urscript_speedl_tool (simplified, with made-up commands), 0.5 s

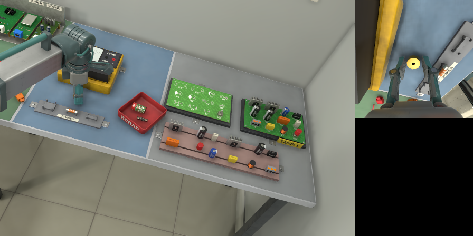R -129 876 774, 0 100 0, 27 0 -96, 36. Camera 895, 18 75 64, 97 -23 0

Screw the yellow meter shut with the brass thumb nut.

speedl(in_tool([0.000, 0.000, 0.000, 0.00, 0.00, 0.00]), a=5)
rq_move(209)
